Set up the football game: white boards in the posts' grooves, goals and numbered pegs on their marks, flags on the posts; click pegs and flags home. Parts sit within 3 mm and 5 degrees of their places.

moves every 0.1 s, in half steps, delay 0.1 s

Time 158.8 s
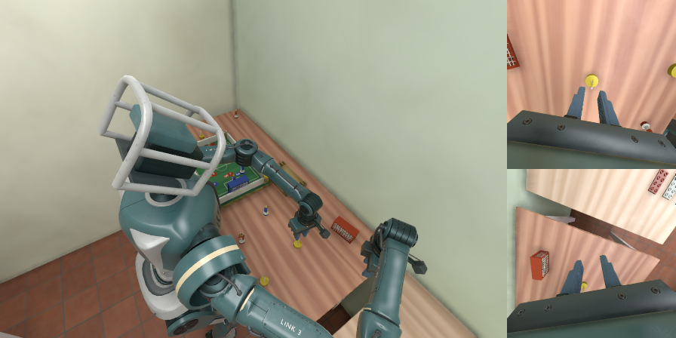C546 R589684318500600500457500410032e546637257 L548713360500600501409500460025e495648413

L498528499500488500500
L500538500500490500500
L500548500500494500500
L500550500
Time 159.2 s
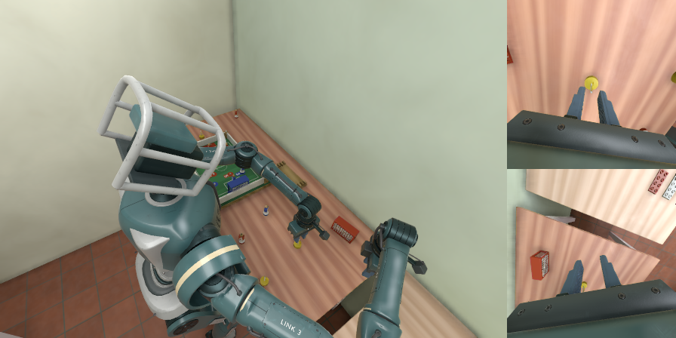C546 R589684318500600500457500410032e546637257 L548718360500600501412500453025e494651412

L500546500
L498534499
L500518500
L500506500
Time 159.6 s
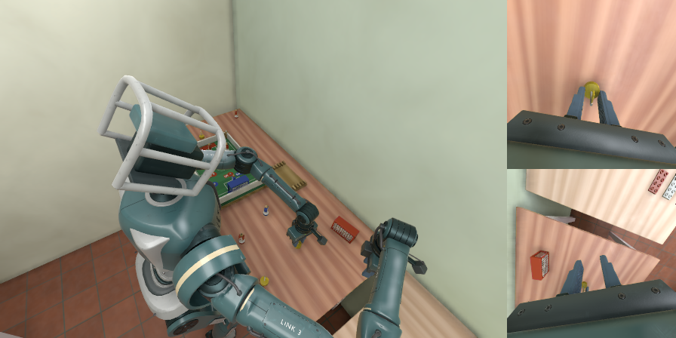C546 R589684318500600500457500410032e546637257 L548727360500600501412500452025e494656410

hold
L500500500500500500475
hold
hold
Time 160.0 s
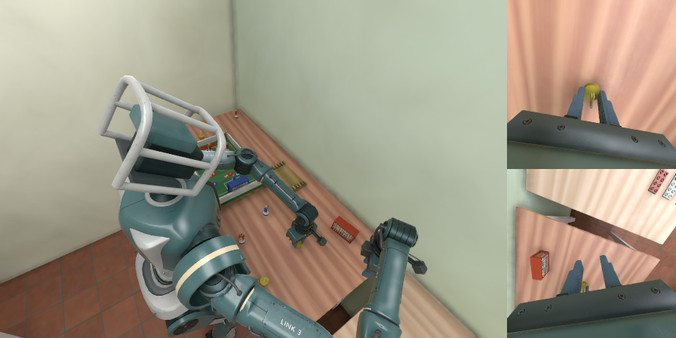C546 R589684318500600500457500410032e546637257 L548728360500600501412500452021e494656410

hold
hold
hold
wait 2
L500486500
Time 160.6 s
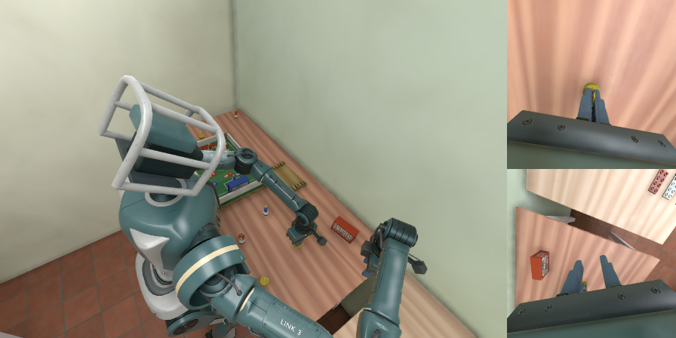C546 R589684318500600500457500410032e546637257 L548728360500600501412500452003e494656410

L499466502e504474508
L492436506
L482412516
L466404532
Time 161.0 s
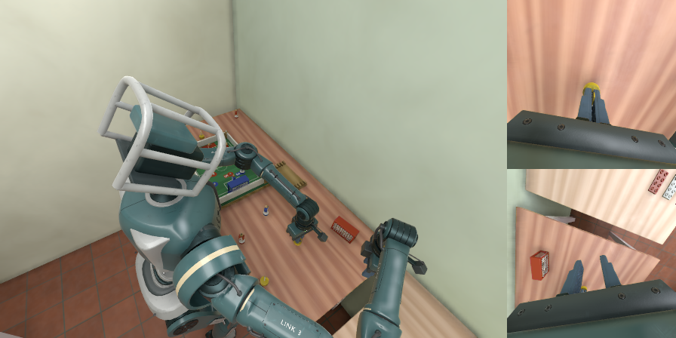C546 R589684318500600500457500410032e546637257 L547719361501600501412501452003e494652413

L450414547
L434436560499502502500e464458590
Re498494499 L424458569e454468592
L416476576e444476592
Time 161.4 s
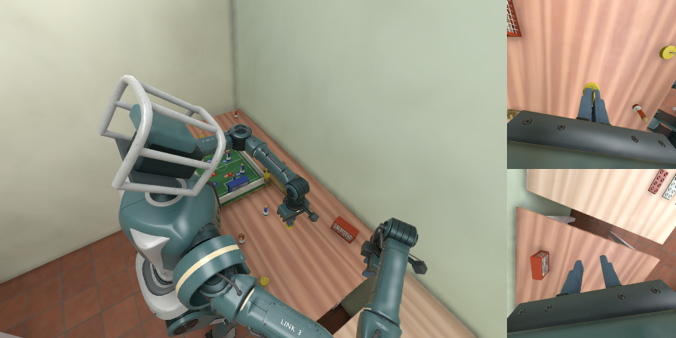C546 R589684318500600500457500410032e546637257 L536703372501600500412501453003e489642428

L413492579
L415498577500502503500
L415498577
L412502578
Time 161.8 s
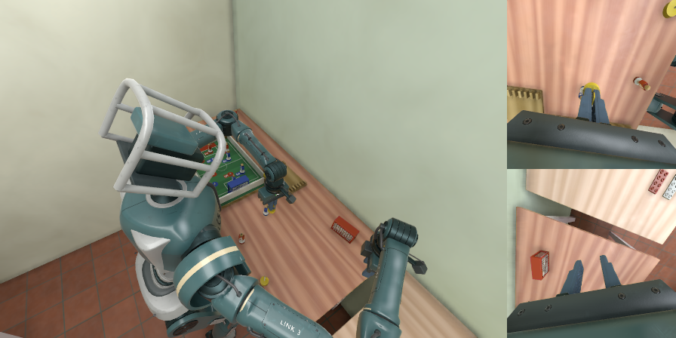C546 R589684318500600500457500410032e546637257 L519701388501600501411501454003e476639447

L413502579
L413502579500502503500e399492565
L415502577
L415502577
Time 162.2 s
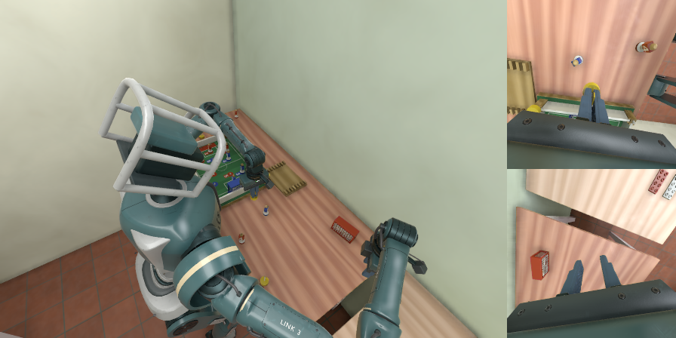C546 R589684318500600500457500410032e546637257 L501700405500600501411501455003e457638462

L416502579
L415500580500502500500
L413500579
L416500576e360502506
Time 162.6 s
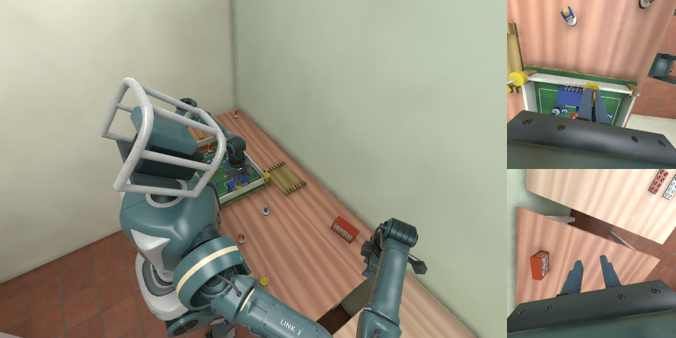C546 R589684318500600500457500410032e546637257 L482701423501600500410501456003e423639472

L418500577
L416500579500502503500
L415502577
L416500576500502500500
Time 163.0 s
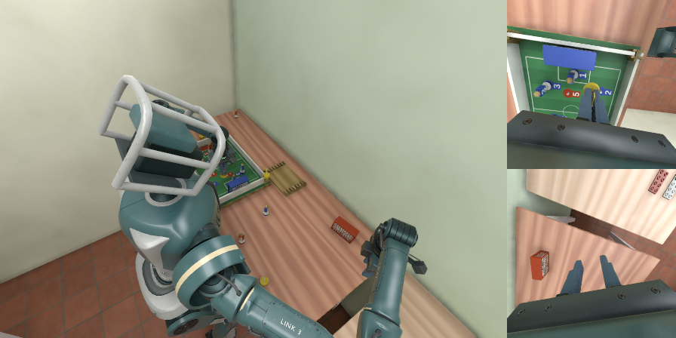C546 R589684318500600500457500410032e546636257 L466701438500600500410500456003e401640470

L416500579
L416500579
L415500580502502501500e407516433
L416500579
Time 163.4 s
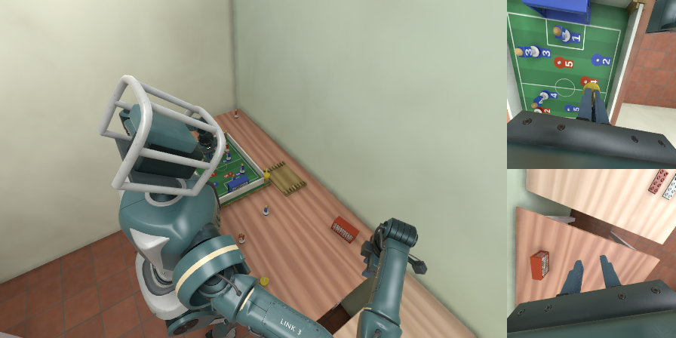C546 R589684318500600500457500410032e546636257 L449701454500600500410500457003e375642458

L416500579
L415500580503502500500
L416500579e456508450
L416500579e466508459
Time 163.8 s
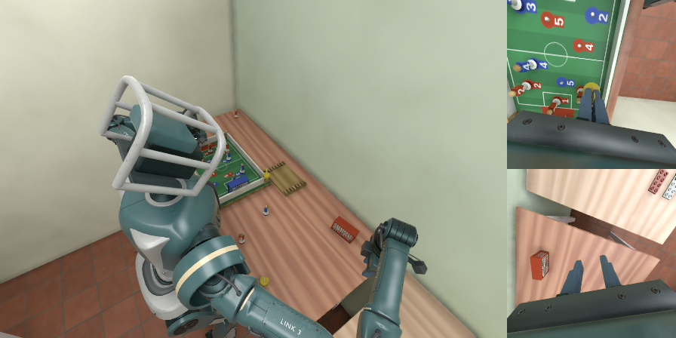C546 R589684318500600500457500410032e546636257 L431701471500600501409500458003e361645446

L416502579e479510469
Re502502501 L418504577502502501500
L418508577e492498488
L421516573502502501500e494496492
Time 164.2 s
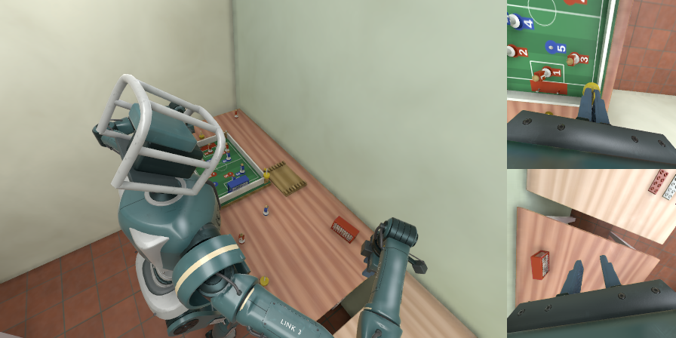C546 R589684318500600500457500410032e546636257 L414701487500600500409500459003e356647439

L432520563
L455530541
L482534519
L499522504
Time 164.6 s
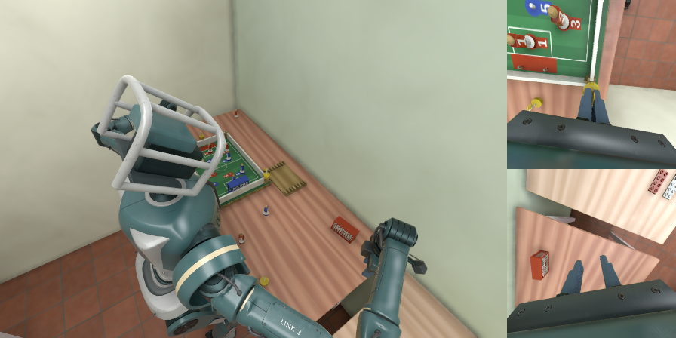C546 R589684318500600500457500410032e546637257 L402707498500600501409500459003e356646438

hold
L500500500
L500500500
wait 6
L500498500
hold
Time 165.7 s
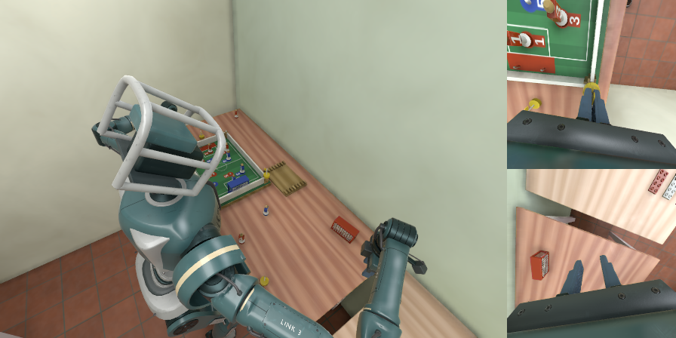C546 R589684318500600500457500410032e546637257 L402708498499600501409500459003e356646438

hold
hold
L499504502
L499508502
L502510501
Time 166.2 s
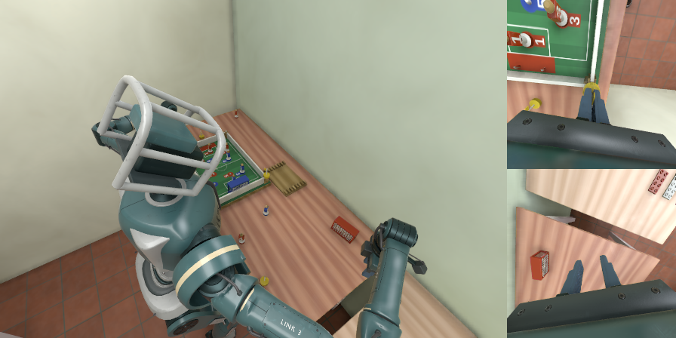C546 R589684318500600500457500410032e546637257 L402708499499600501409500459003e356646438

L500510500
L500510500
L500510500
hold
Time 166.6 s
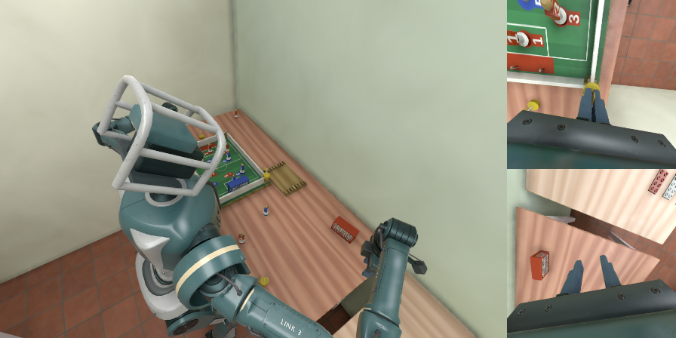C546 R589684318500600500457500410032e546637257 L402710499500600501409500459003e356646439

hold
hold
L499510502
L499518502
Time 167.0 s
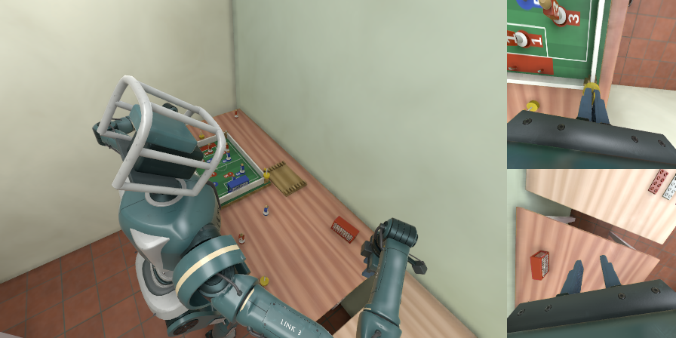C546 R589684318500600500457500410032e546637257 L402711499499600501409500459003e356646439

L499524502
L497532500
L497532500
hold
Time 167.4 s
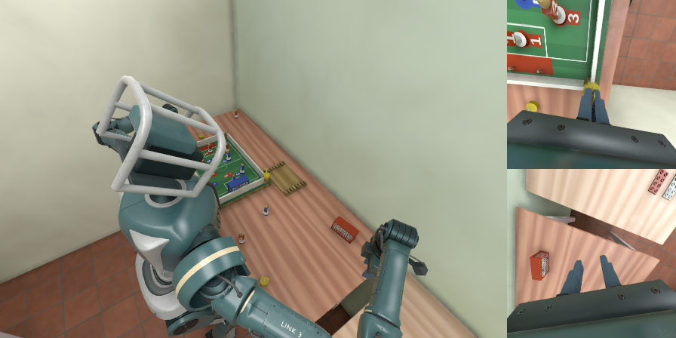C546 R589684317500600500457500410032e546637257 L402712499500600501409500459003e356646439

hold
L497524500
L499516502
L499508502e500506500
L499500502e500504500
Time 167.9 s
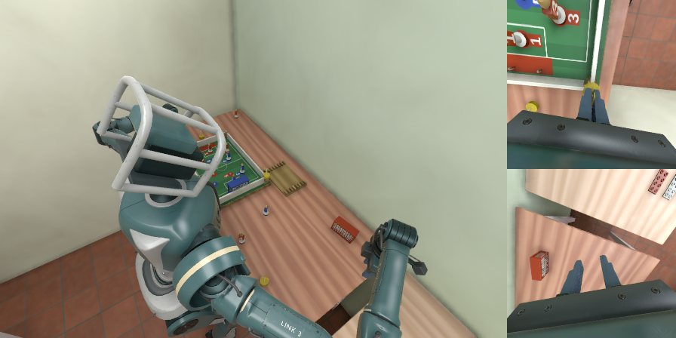C546 R589684318500600500457500410032e546637257 L402712499499600501409500459003e356646439

L499498502500500500500e500502500
hold
hold
L499498502500500500522
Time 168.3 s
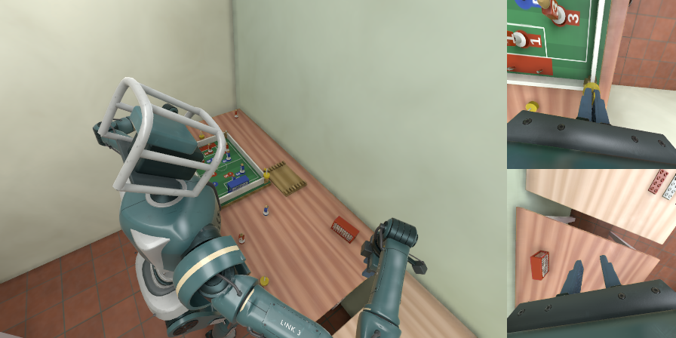C546 R589684318500600500457500410032e546638257 L402712499499600500409499460003e356646439

hold
hold
hold
hold
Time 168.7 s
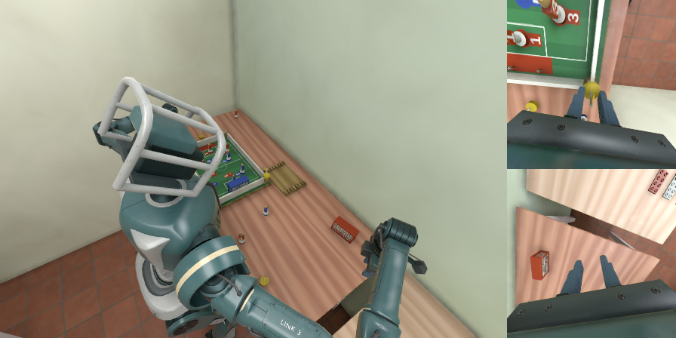C546 R589684318500600500457500410032e546638257 L402711499499600500409500459025e356646439

hold
L500484500
L499464502500498500500
L496436507500492500500
L493420518500484500514e506504508
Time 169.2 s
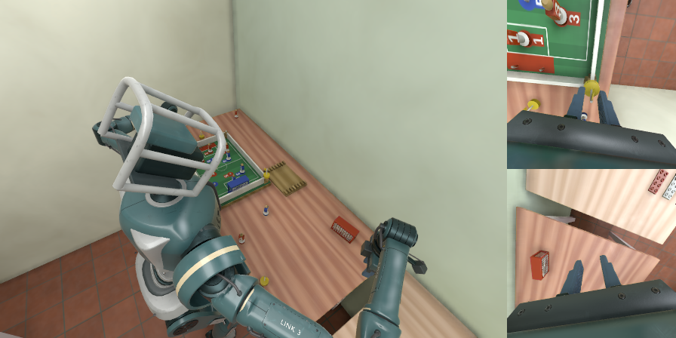C546 R589684318500600500457500410032e546638257 L402708499499600501409500459025e356646439

L487438531500474500500e510502513
L482466540500466500500e515498520
L480492543499462502500
L480498546500460500500
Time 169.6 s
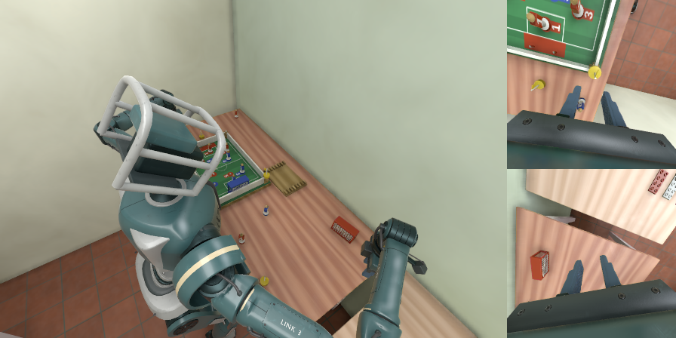C546 R589684318500600500457500410032e546637257 L399696504499600500417500444039e357646441

L479500545500460500500
L479500545500460500500
L481504544502460501500
L481508544502460501500
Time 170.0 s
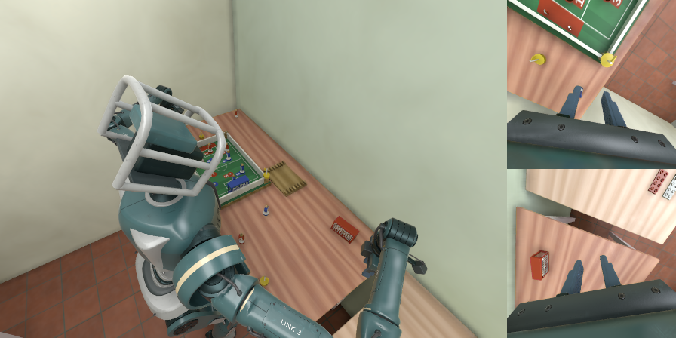C546 R589684318500600500457500410032e546637257 L395695514500600500437499423039e361645446

L478518542500462500500
L480532540500462500500
L483558536502468501500
L487576528502476501500
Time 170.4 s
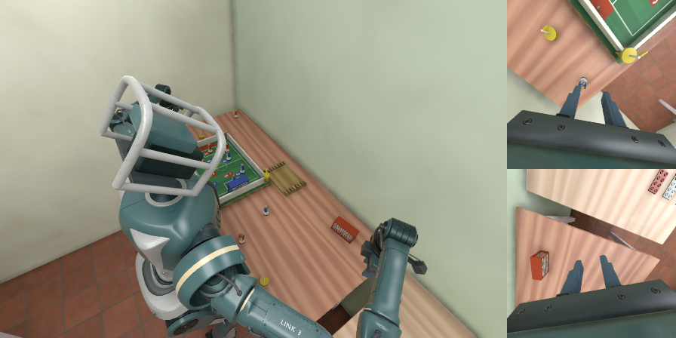C546 R589684318500600500457500410032e546637257 L392699522500600499461499408039e366644451

L492568516500486500500
L495546506
L500522500
L500508500503500500500
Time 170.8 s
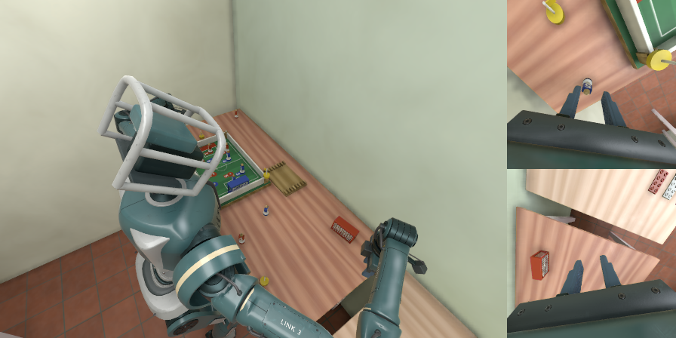C546 R589684318500600500457500410032e546637257 L390712526500600499472499404039e371644455

hold
hold
hold
L498490506500496500500
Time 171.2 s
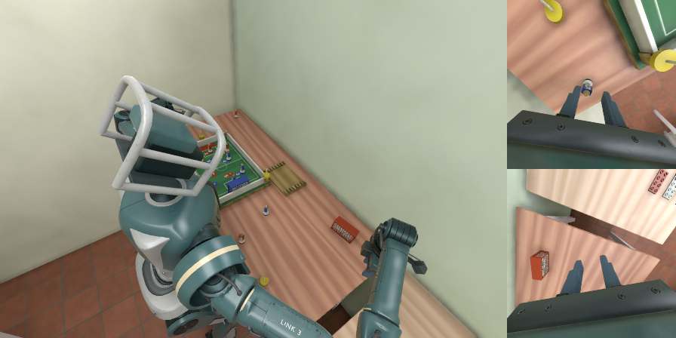C546 R589684318500600500457500410032e546637257 L390713526500600500472500404039e370644454

L494482511498494499500
L493494512498492499500
L493514512500494500500
hold
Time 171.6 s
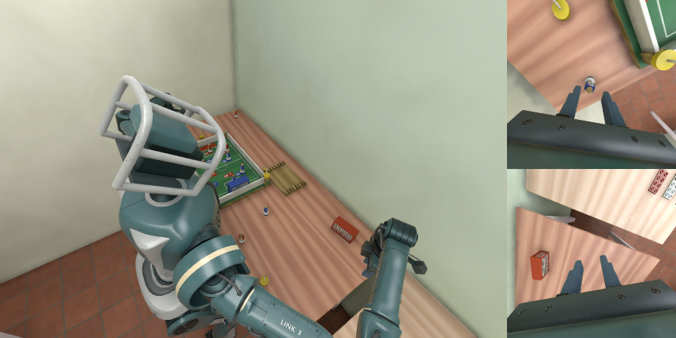C546 R589684318500600500457500410032e546637257 L389712528500600500476500403039e372644455

L499506502
hold
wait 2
L499504502500504500500
L497508500500508500500
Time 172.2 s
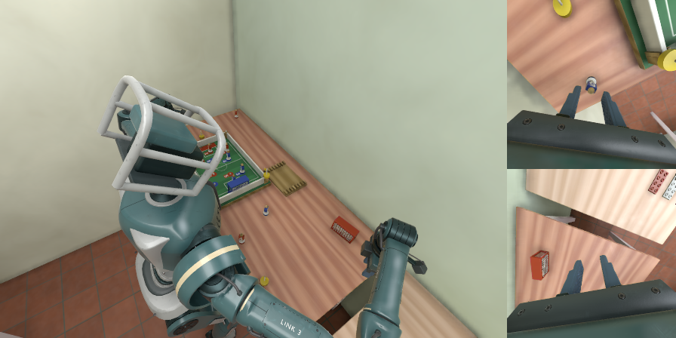C546 R589684318500600500457500410032e546637257 L388714529500600500477500403039e373644456

L496516499500516500500
L494524498500522500500
L496536499500516500500
L500546500
